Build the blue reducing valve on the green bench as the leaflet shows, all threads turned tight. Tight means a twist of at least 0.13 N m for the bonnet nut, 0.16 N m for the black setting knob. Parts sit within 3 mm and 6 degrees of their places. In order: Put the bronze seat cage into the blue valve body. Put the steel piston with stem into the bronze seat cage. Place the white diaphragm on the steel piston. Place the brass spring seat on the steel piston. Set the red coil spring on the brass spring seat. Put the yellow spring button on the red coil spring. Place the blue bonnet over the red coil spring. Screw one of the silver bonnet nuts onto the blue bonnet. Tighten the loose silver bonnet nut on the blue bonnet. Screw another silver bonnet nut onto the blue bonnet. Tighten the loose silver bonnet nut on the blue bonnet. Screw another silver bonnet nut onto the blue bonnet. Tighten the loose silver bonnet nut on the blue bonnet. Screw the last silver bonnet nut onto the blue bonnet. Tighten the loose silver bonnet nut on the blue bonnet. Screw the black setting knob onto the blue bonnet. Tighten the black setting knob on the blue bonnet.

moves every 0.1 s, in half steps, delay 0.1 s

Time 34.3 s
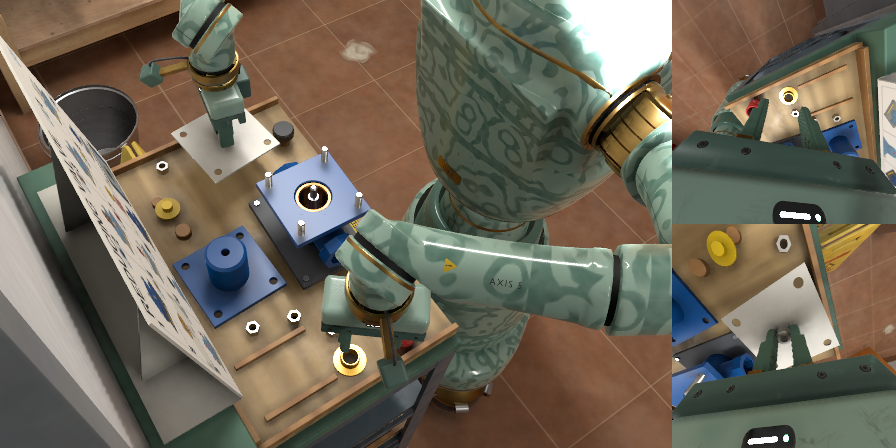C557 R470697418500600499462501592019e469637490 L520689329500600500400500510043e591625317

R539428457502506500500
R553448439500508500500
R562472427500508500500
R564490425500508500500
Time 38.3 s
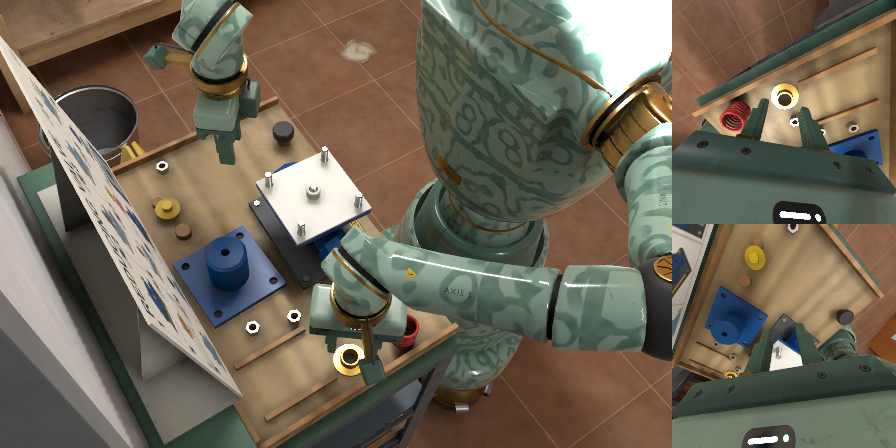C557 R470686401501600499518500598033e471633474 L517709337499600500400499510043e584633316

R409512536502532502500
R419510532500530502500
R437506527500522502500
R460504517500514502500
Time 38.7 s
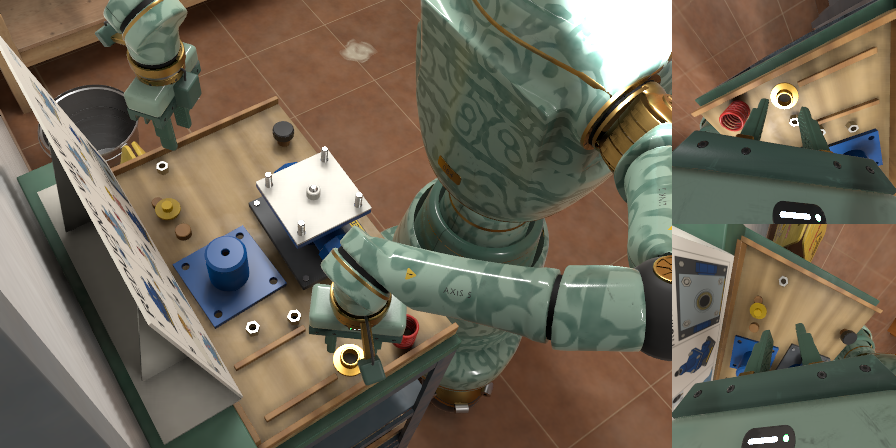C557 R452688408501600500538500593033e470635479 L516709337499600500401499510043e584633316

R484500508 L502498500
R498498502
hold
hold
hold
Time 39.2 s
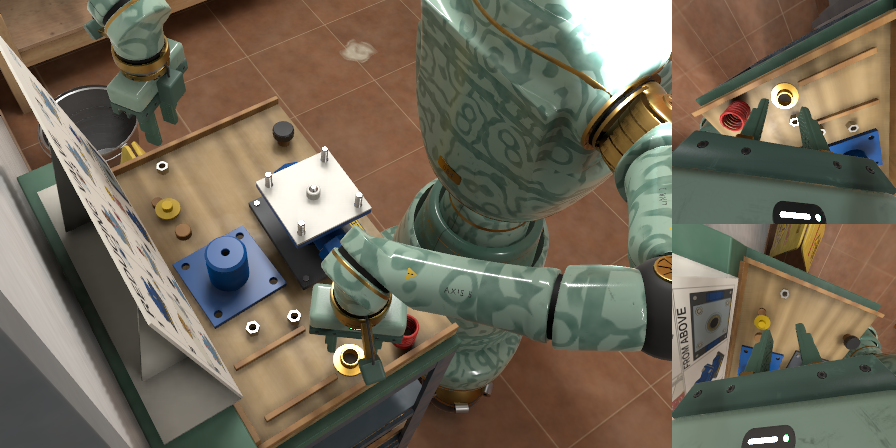C557 R450689409500600500540500591033e470635479 L517709337499600500401499510043e584633316

hold
R502498500
hold
R502498500
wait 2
L500518498
L498534496
L500536496
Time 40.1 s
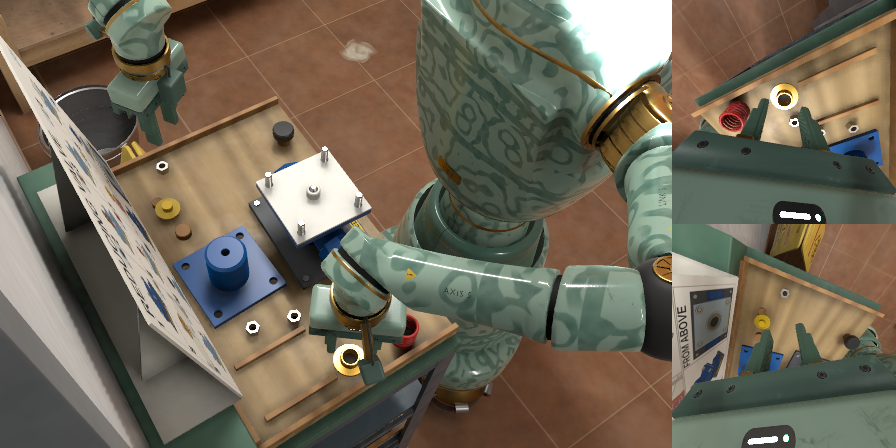C557 R450688409500600500540500592033e470635479 L517712336499600500401499510043e583636315

L500528498
L502518500
L502508502
hold
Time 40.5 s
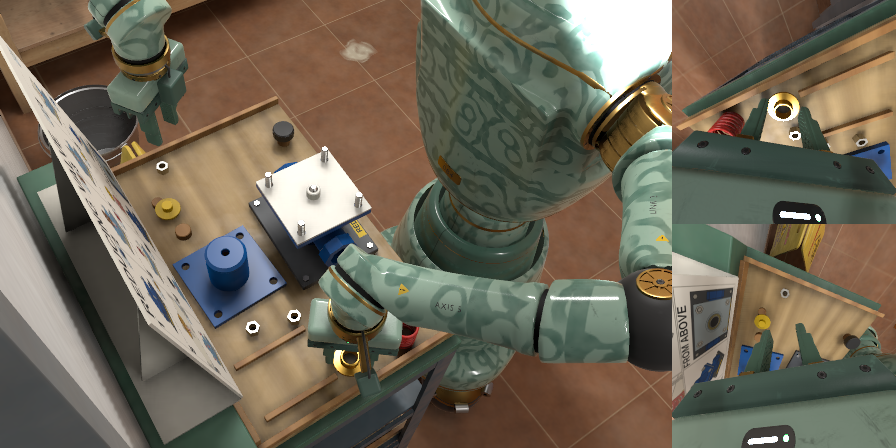C557 R450688409500600500540500592033e470635479 L516718336499600500401499510043e582638315

hold
L500498500500500500460
L500498500500500500460
L500498502500500500468
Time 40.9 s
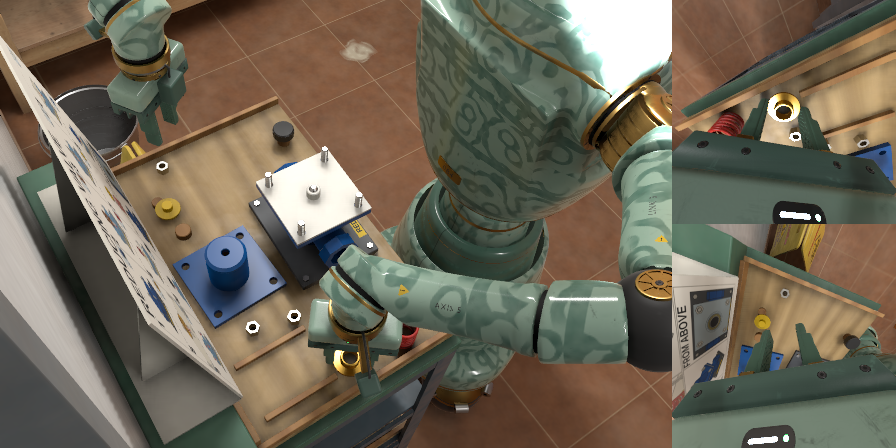C557 R450688409500600500540500592033e470635479 L516718336499600500400499510026e582638315

hold
L502494502
L502468504
L498438508500502500500
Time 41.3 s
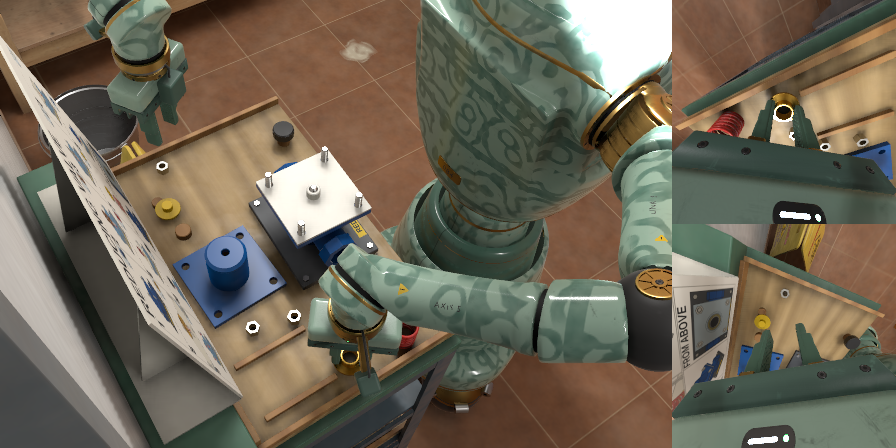C557 R450688409500600500540500592033e470635479 L516713337499600500401499510026e582636315

L493420524500504500500
L489416544500508500500
L485422562500512500500
L482434576500514500500
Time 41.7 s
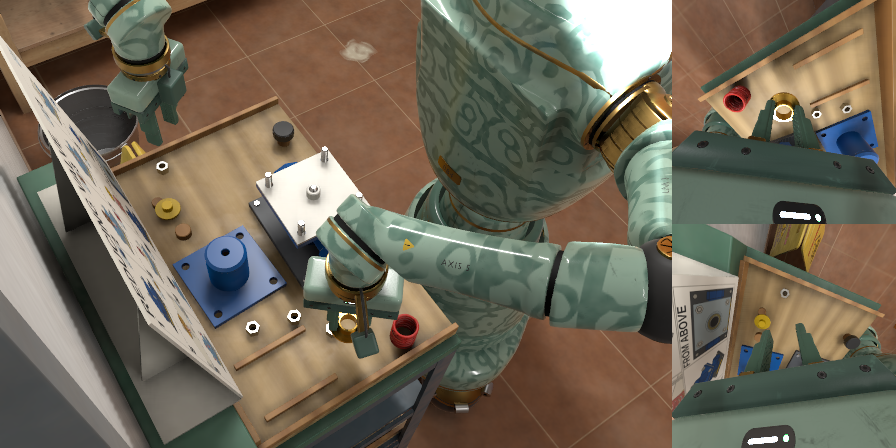C557 R450688409500600500540500592033e470635479 L514697345499600500401499516026e581627320

L480448584500516500500
L478456588500518500500
L476458591502518500500
L476460591502518500500
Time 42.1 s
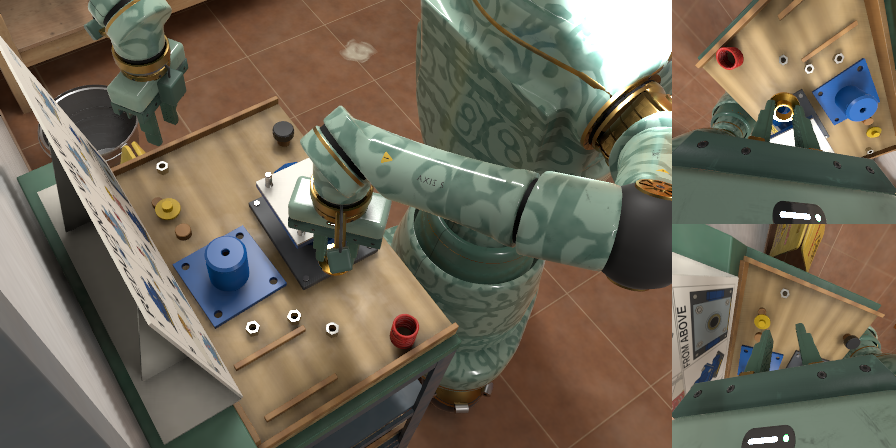C557 R450688409500600500540500592033e470635479 L509687365499600500404499529026e572619329

L478462590500518500500
L478466590500518502500
L482478578500514502500
L487494558500510500500
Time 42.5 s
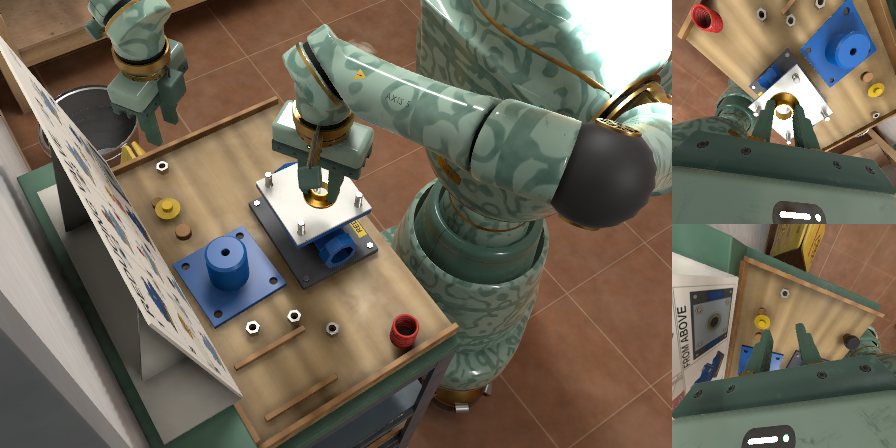C557 R450688409500600500540500592033e470635479 L505681384499600500409499541026e563614341

L491514538502508500500
L496530520
L500522508
hold
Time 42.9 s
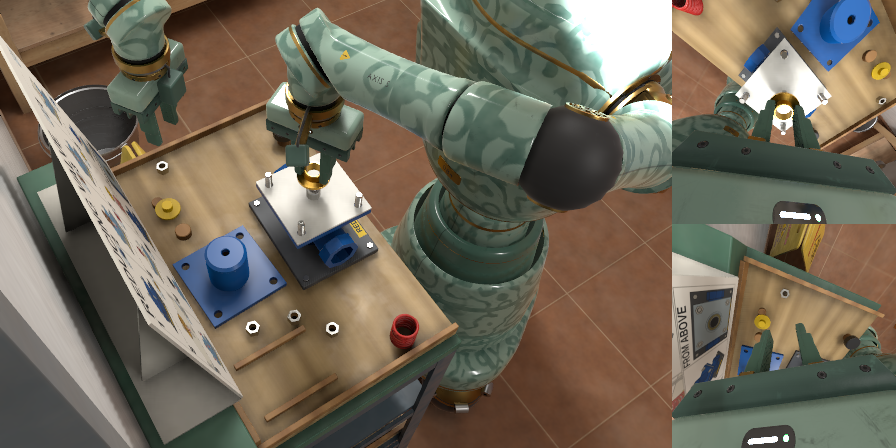C557 R450689409500600500540500592033e470635479 L503685389500600501410499544026e559616343

L502498502
hold
L500500500
L500514500
L502524500
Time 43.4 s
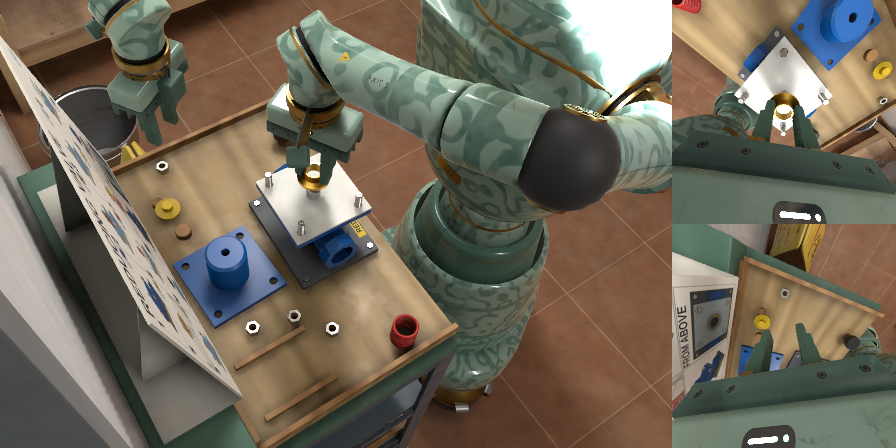C557 R450688409500600500540500592033e470635479 L503685389499600501410499544026e559617343

L502522500
L500512500
L502508500
L502508500
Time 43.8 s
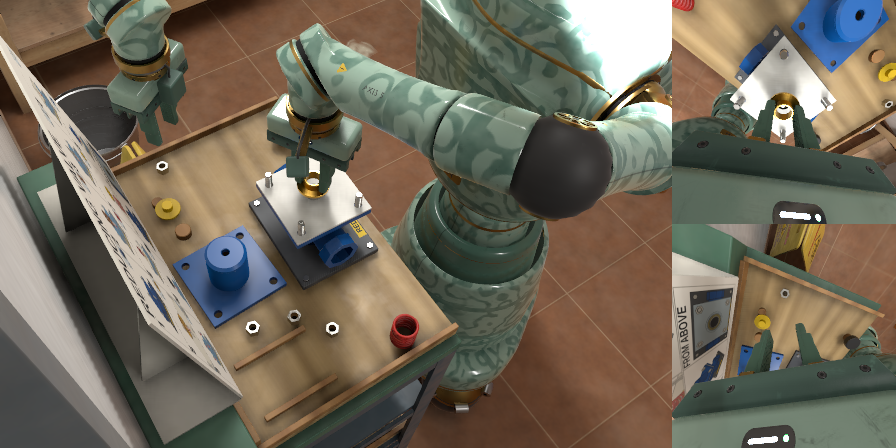C557 R450688409500600500540500592033e470635479 L503690389499600501410499544026e558619343

L500510500
L500512500
L502516502
L502518502
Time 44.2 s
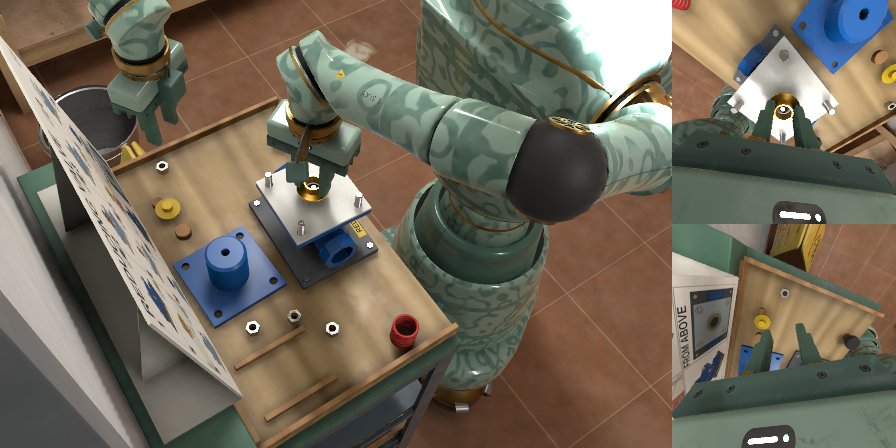C557 R450688409500600500540500592033e470635479 L503693389499600501410499544026e557620342

L502512500
hold
hold
L500500500500500500514
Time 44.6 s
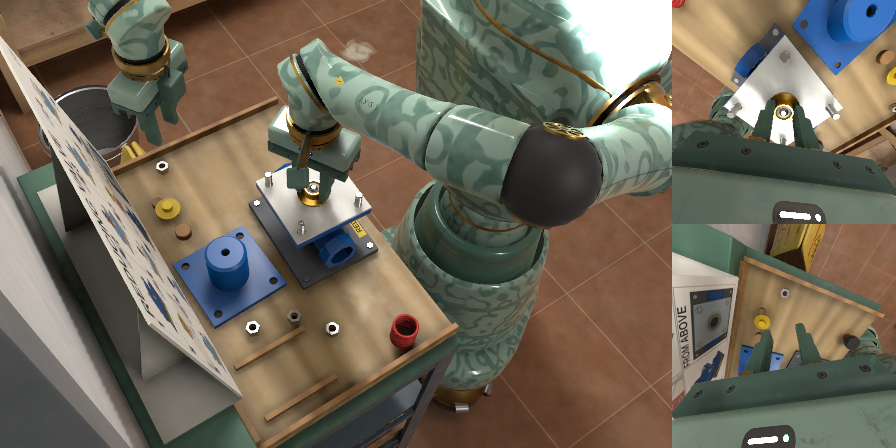C557 R450688409500600500540500592033e470635479 L504695389499600501410499544026e557621342

hold
hold
hold
L502484500500502500500
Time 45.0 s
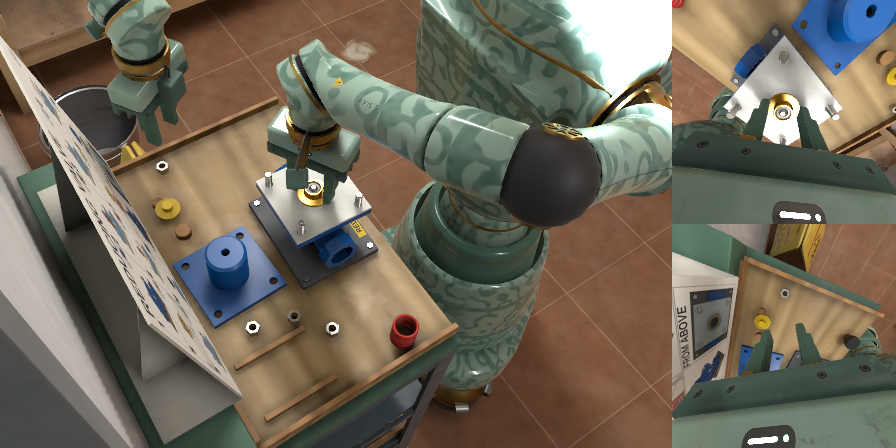C557 R450688409500600500540500592033e470635479 L503695389500600501410499544040e556621342

L504462498500504500500
L510458488500516500500
L523474473500538500500
L535496455500558500500
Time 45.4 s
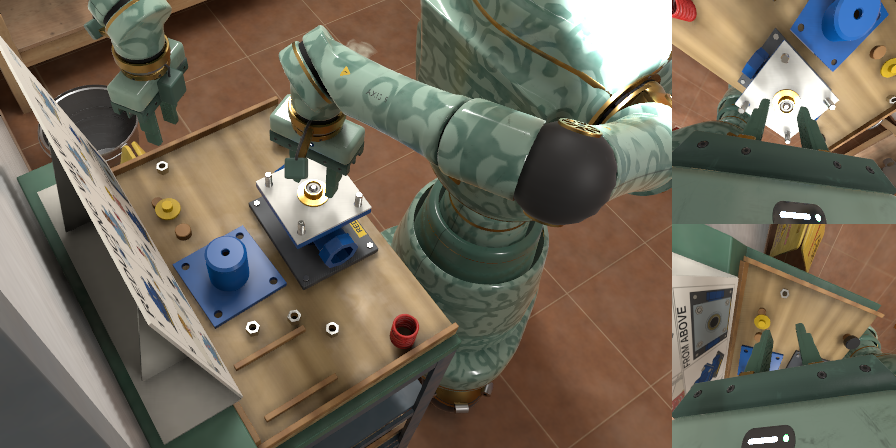C557 R450688409500600500540500592033e470635479 L506688386499600501418499557040e560619339

L543514443500572500500
L545524439500578500500
L547526437500582500500
L547524437498582500500
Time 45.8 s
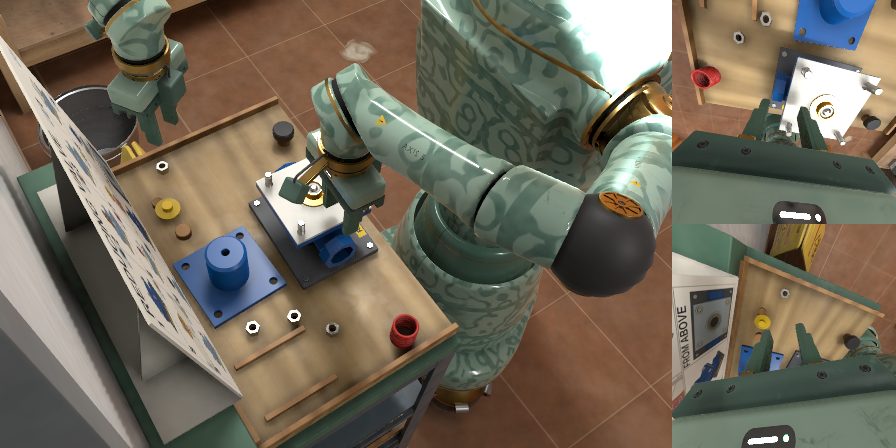C557 R450688409500600500540500592033e470635479 L515692373499600501463498593040e570630324

L547524437498582500500
L547524439498580498513
L547526437498580498500
L547526437500582500500
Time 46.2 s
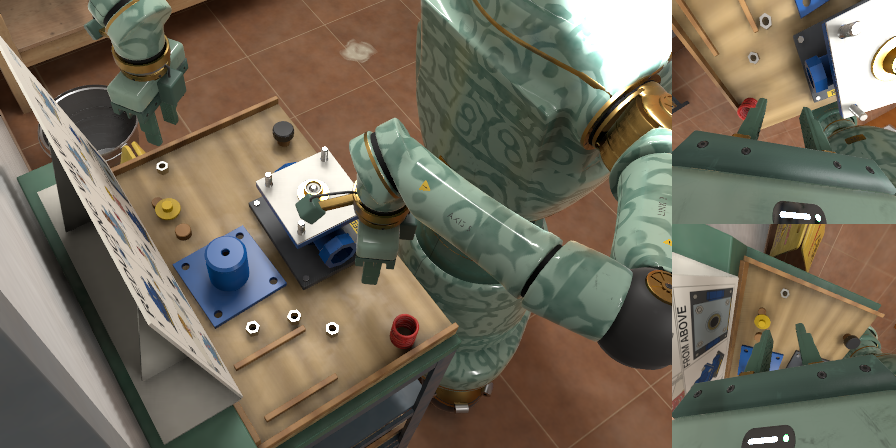C557 R450688409500600500540500592033e470635479 L527698357499600501532500595053e583642313

L547524439500580500500
L543522445498572500500
L533516459498556498500
L521510474498536498500
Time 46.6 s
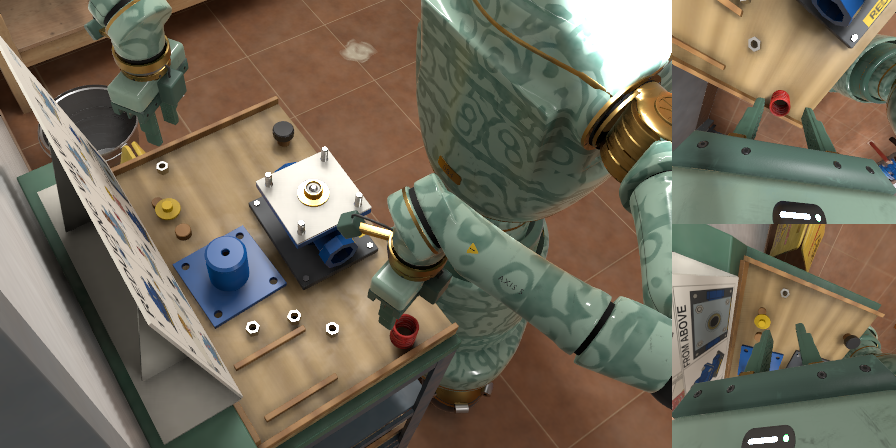C557 R450688409500600500540500592033e470635479 L535703346500600501572500569053e597651308

L508504490500516500500
L502500498500504500500
hold
hold
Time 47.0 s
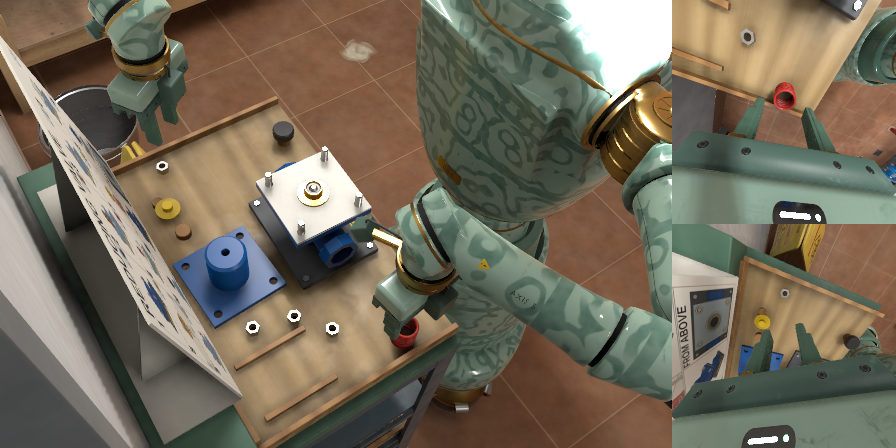C557 R450688409500600500540500592033e470635479 L535703345500600501575500566053e598652308

hold
L500516502
L500532504
L500536504
L500534504
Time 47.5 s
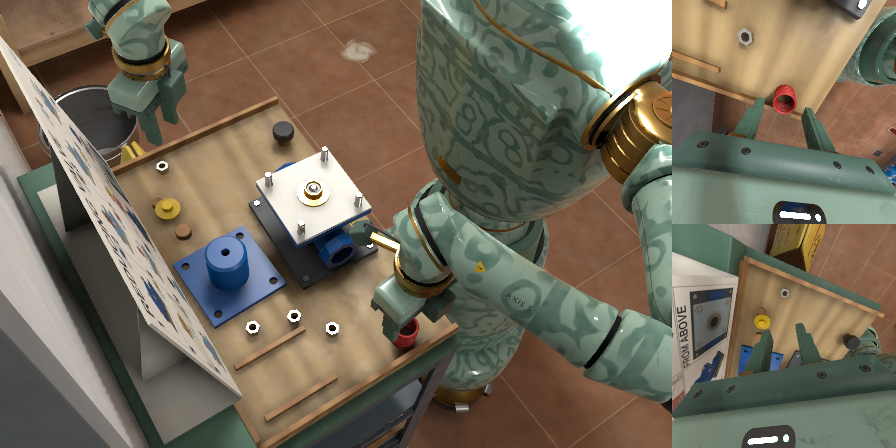C557 R450688409500600500540500592033e470635479 L535709345500600500575500566053e598655307

L502530502
L502524500
L502514500
L500506500
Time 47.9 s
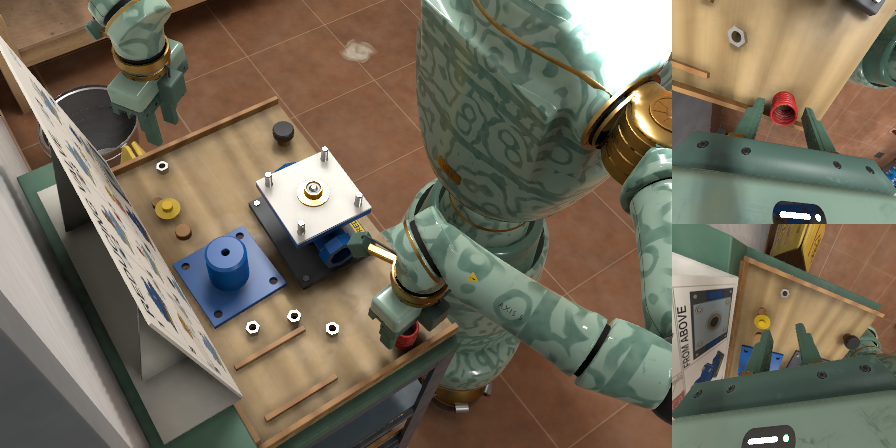C557 R450688409500600500540500592033e470635479 L535714345500600501575500566053e598659307

L500502500
hold
hold
L502498502500500500460
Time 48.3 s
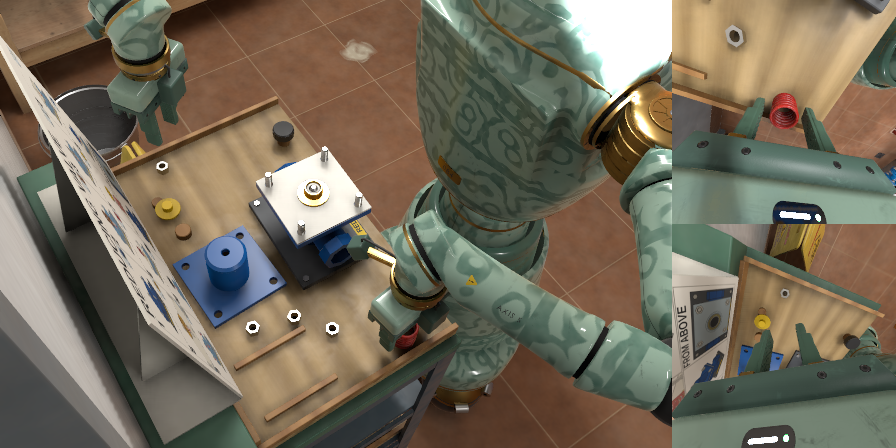C557 R450688409500600500540500592033e470635479 L535715345500600501575500566053e598659307

L502498502500500500460
L500498500500500500460
L500500500500500500490
L500494502500500502490
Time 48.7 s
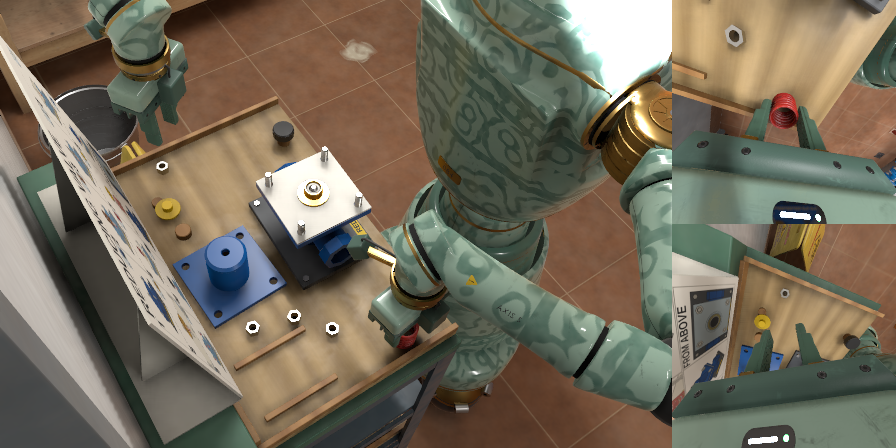C557 R450688409500600500540500592033e470635479 L535715345500600501575500566036e598659307

L496468506500500502490
L490438514
L475428535
L459432557
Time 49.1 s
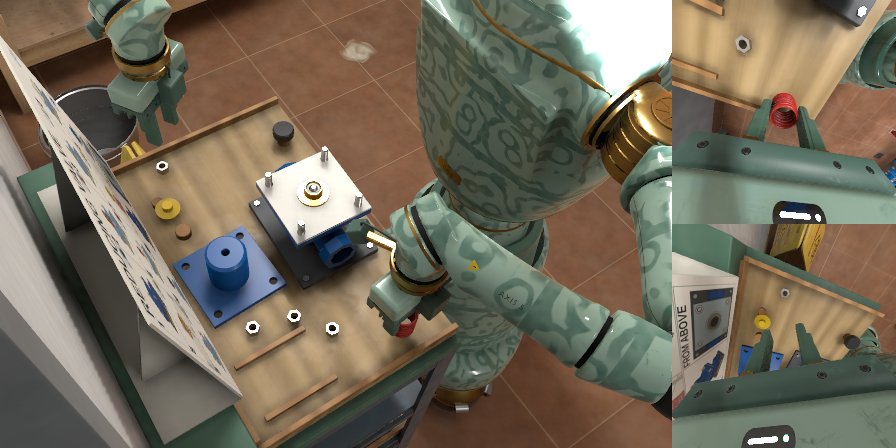C557 R451688409500600500540500592033e470635479 L532704349499600501575501566036e593652308

L448442569
L446450575
L444452579e415466544
L444454577e423466548
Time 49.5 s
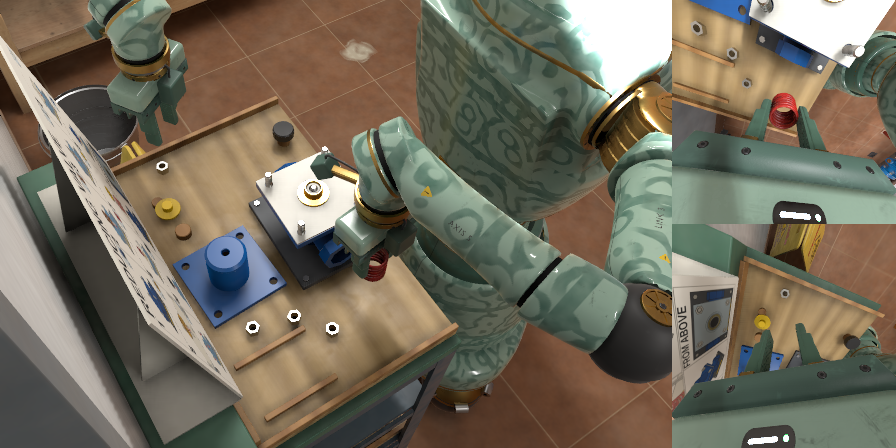C557 R450688409500600500540500592033e470635479 L520692365500600500575500566036e575642317

L444454577e427460556
L446454575e433462560
L448458573
L454466565
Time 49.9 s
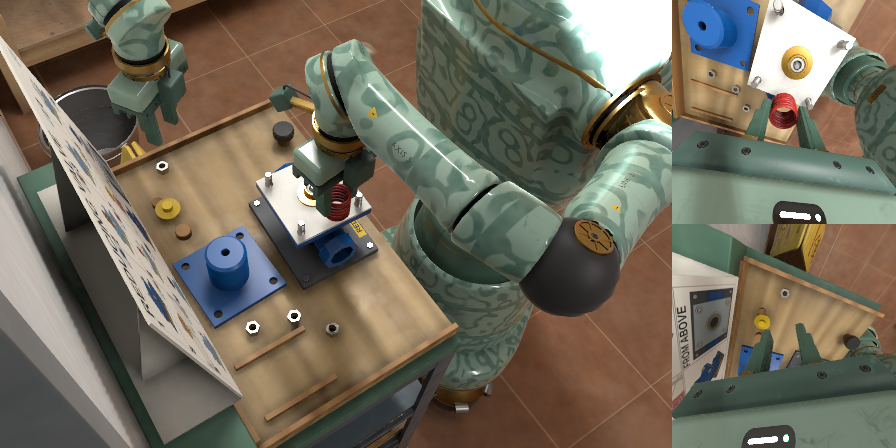C557 R450689409500600500540500592033e470635479 L509683382500600500575500566036e560634330

L467484545
L481506526
L492510510
hold
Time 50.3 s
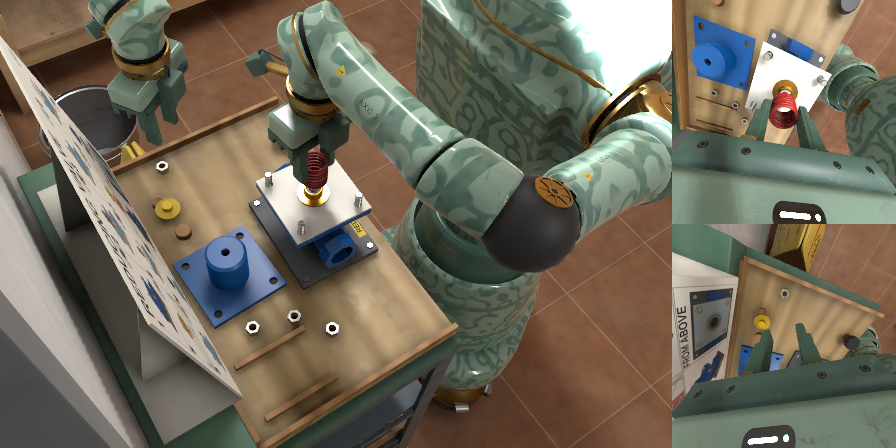C557 R450689409500600500540500592033e470635479 L503682389499600501575500566036e554633336

hold
hold
L504514502
L504526504
L502522504
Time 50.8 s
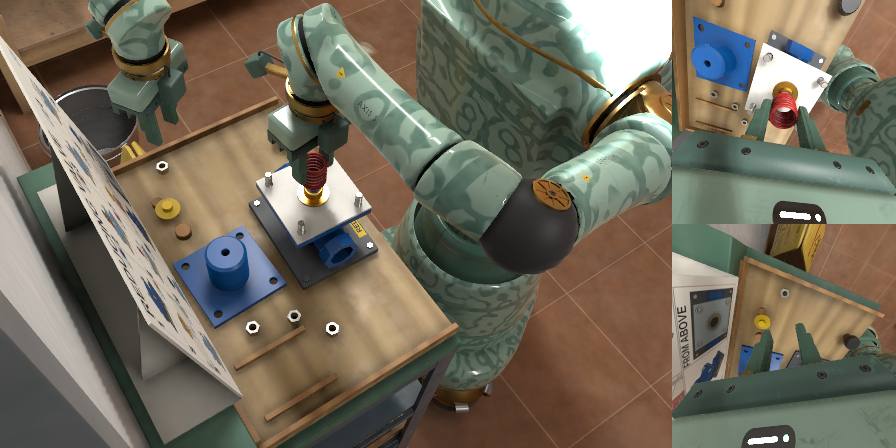C557 R450688409500600500540500592033e470635479 L504685390499600501575500566036e554635336

L502512502
L502510502
L502510500
L500516500
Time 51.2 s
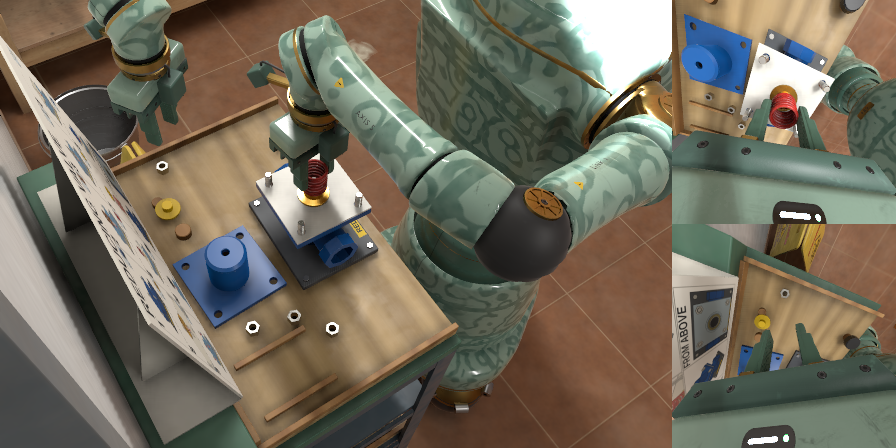C557 R450688409500600500540500592033e470635479 L504688390499600501575500566036e553636336

L500518500
L502512502
hold
hold
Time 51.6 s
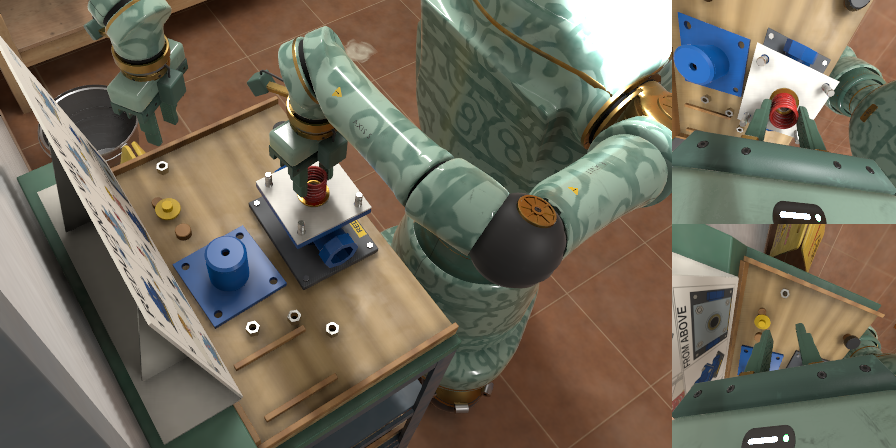C557 R450688409500600500540500592033e470635479 L504690390499600501575500566036e553638335

L502500500500500500514
hold
hold
hold
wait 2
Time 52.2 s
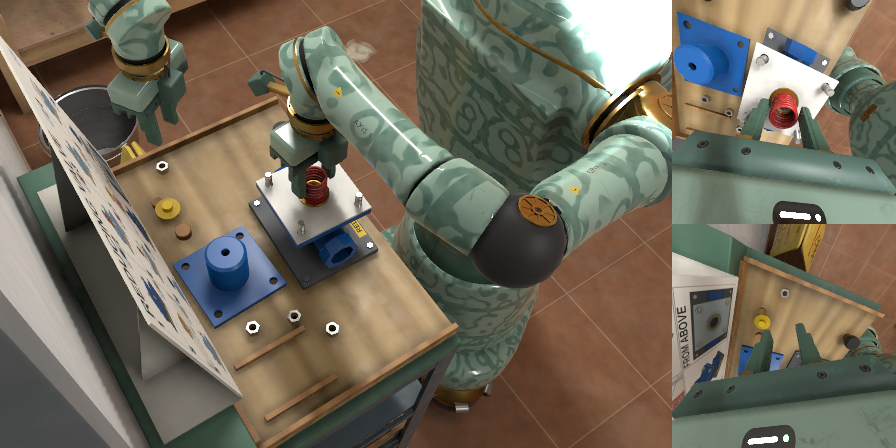C557 R450688409500600500540500592033e470635479 L504691390499600501575500566050e553638335

R500510492502500504500 L500482500
R499532476506500514500 L500454498
R499552460509500522500 L504448484
R499562450511500526500 L513462458500498500500
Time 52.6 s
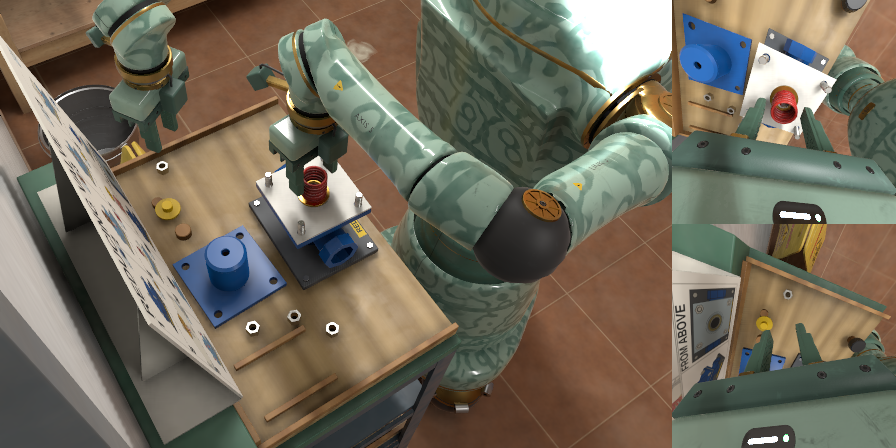C557 R450695404491600504541500591033e470637472 L504683389499600500575500566050e555633335

R497560452511500526500 L518484432500498498477
R499548460507500522500 L522504410498498498500
R501530476504500514500 L526514401e555528443
R500510490 L528516401500498500500e557534445
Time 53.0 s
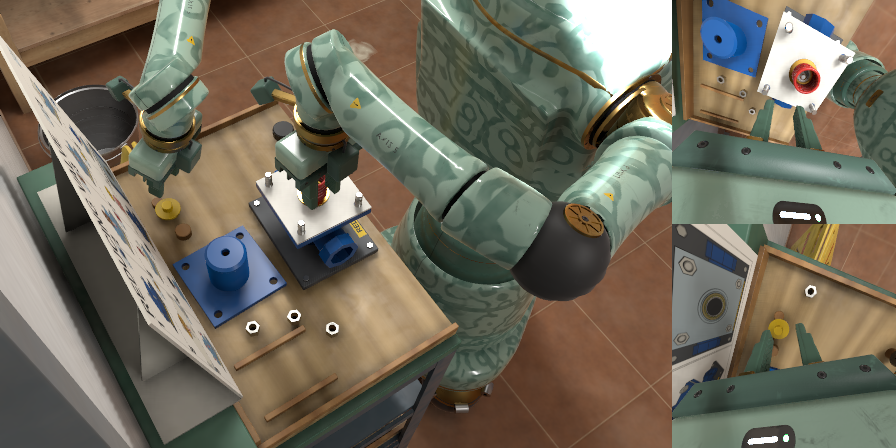C557 R449706396477597510541500591033e472641460 L507682373500600500574500567027e565636325

R500502498500498502500 L526516401500496500500
L524516399
R502498502 L526514397498498500500
L526516399498496500500
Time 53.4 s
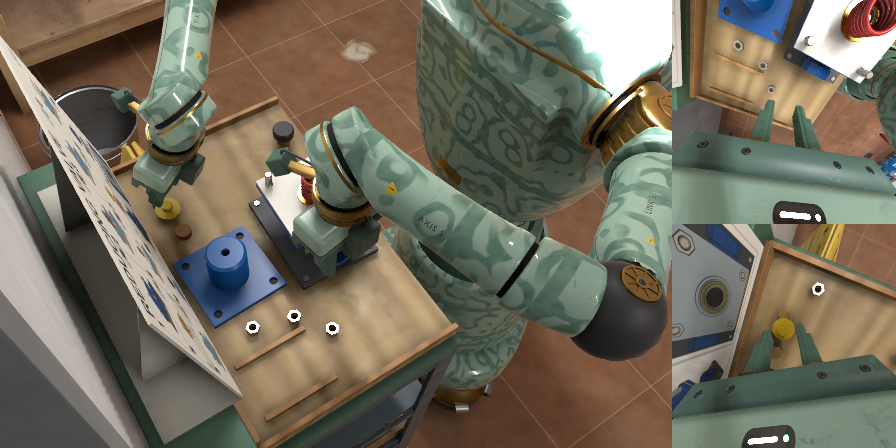C557 R449706395475596510540501592033e472641460 L513686347499600501573500569027e579642315

L524514411
L518510428498498498500
L511506452
L506502480
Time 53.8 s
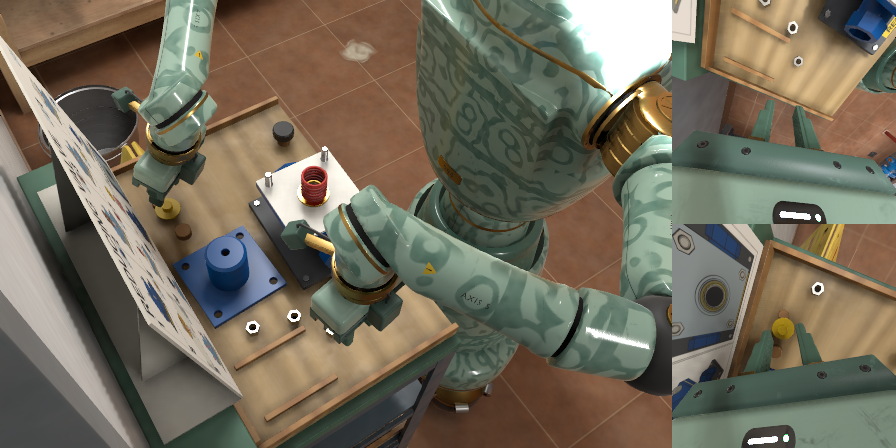C557 R449706395475596510540501592033e472641460 L517689332500600500572500570027e586646311

hold
hold
hold
hold
R498516496500488500500
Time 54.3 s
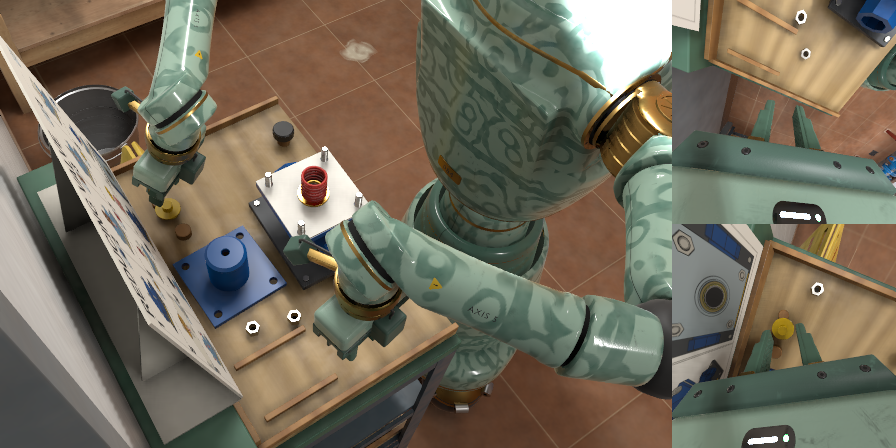C557 R449706395475596510540501592033e472641460 L517689330500600500572500570027e587646311

R498534494500476500500
R498536496500482500500
R500530498500492500500
R500518500
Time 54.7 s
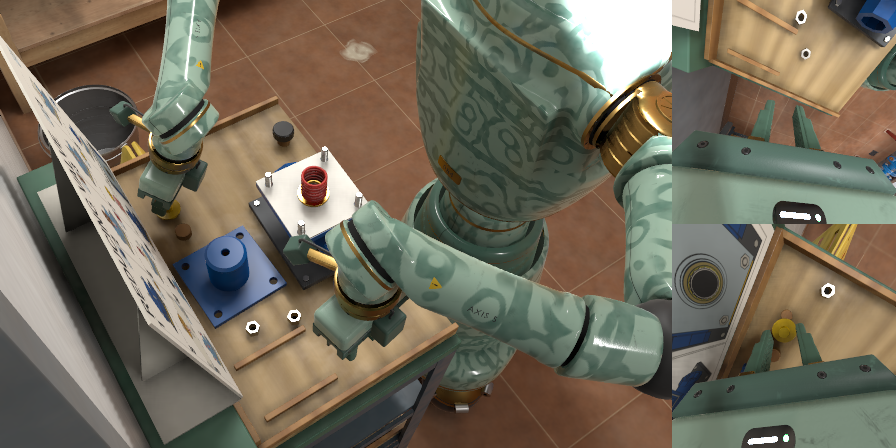C557 R449713394474596508529500596033e471645460 L517689330500600500572500570027e587646311

R500506500
hold
R502500502
R502500502500500502467
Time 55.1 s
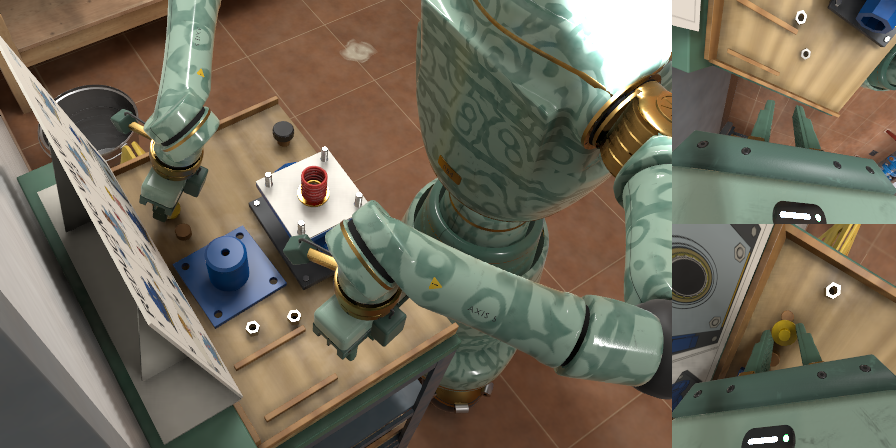C557 R449715394474596508529500596033e471646460 L517689330500600500572500570027e587646311

hold
hold
hold
R504480500
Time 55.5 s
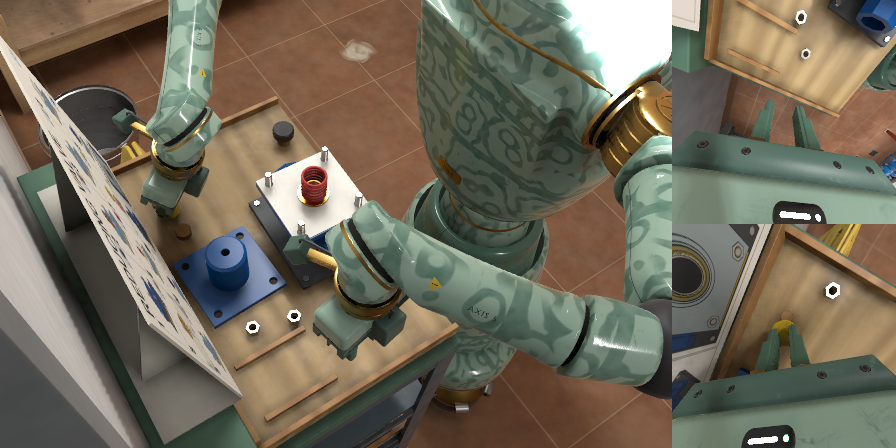C557 R449715394473596508529500596015e471645460 L517689330500600500572500570027e587646311

R506446500
R520420498
R542408497
R562412493
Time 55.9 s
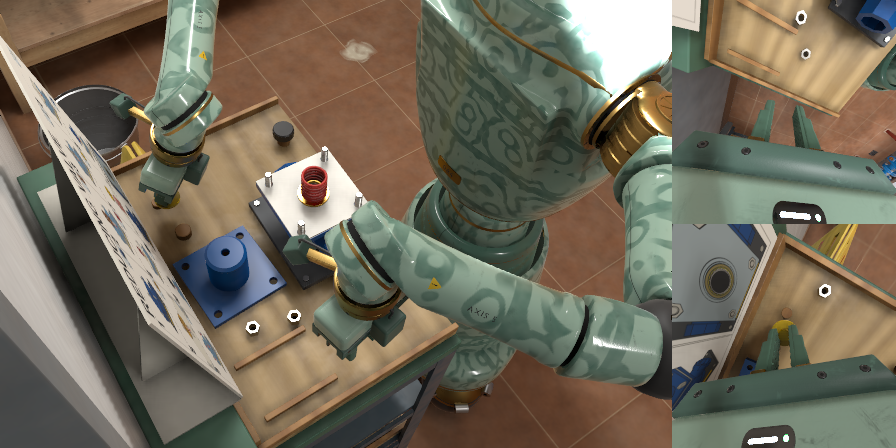C557 R454700394473596507528501596015e473636461 L517689330500600500572500570027e587646311

R578426492
R592440492e520462488
R598448492500500498500e520468486
R602454490e524468481
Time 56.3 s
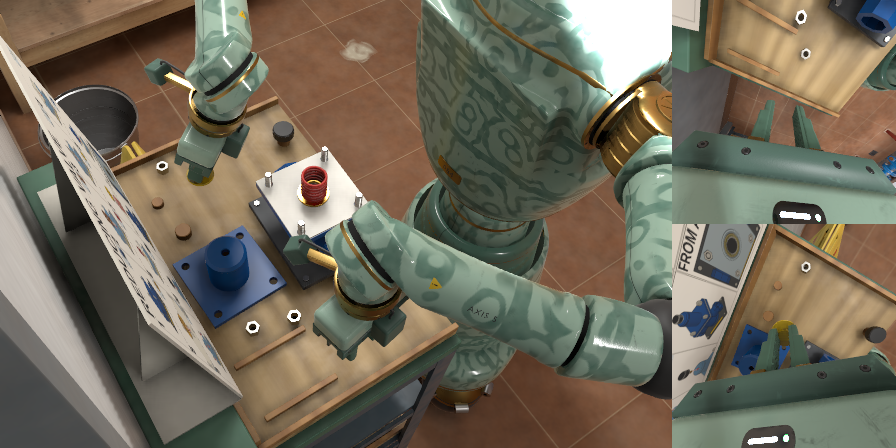C557 R473686392473596507528501596015e478627459 L517689330500600500572500570027e587646311

R604456490e529468475
R600458490e531470473
R596460490e533474469
R576474492
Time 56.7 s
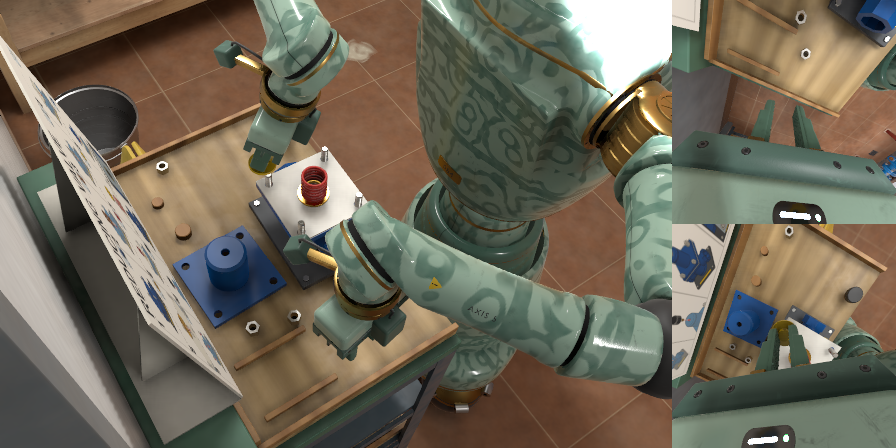C557 R492677390473596507528501596015e484620454 L517689330500600500572500570027e587646311

R550498495
R526512499
hold
hold
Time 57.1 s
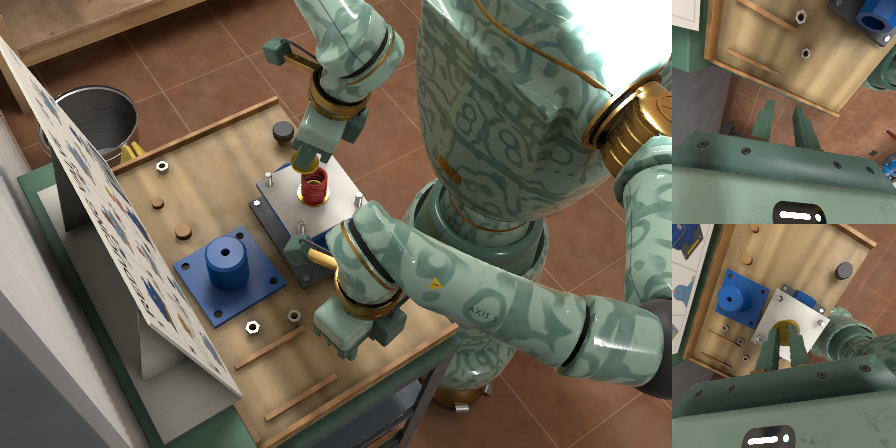C557 R501677389473596508528500596015e486620451 L517689330500600500572500570027e587646311

hold
R512506500
R520516498
R516516498
